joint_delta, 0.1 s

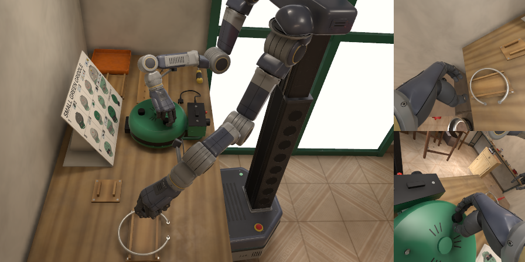R joints -32 29 19 66 27 -101 -98, 413 27 125, 0 -1 -100, -45 89 0, 30, tips 13 24 124, 24 69 126, 6 69 126, -10 43 56, -22 42 51. L joints 32 33 18 77 14 -80 -39, 501 503 208, 0 0 -100, -99 -16 0, 42, tips 15 -18 124, 23 -75 126, 6 -75 125, -10 -40 66, -21 -39 60. Torso joints 746. Base. Camera 547 1086 1092, -18 -70 -69, -98 17 8

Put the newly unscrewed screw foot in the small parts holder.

R443404547631508627730501t500500500i500502500m500500500r500498504l500499503 L500500500500500500500501t500500500i500500500m500500500r500500500l500500499 B500500500
